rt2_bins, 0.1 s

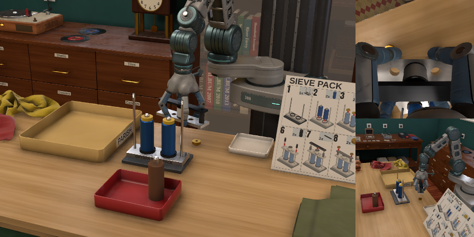R 442 -142 89, 2 1 -100, 79 61 2, 69, tips 0 -44 156, 43 0 157, 0 44 157, -44 0 157. Base. Camera 1859 668 777, -79 -46 -39, -51 86 1

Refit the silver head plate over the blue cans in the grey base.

0 135 128 144 128 128 133 169 128 128 128 128 128 128 128 128 128 128 128 128 128 128 128
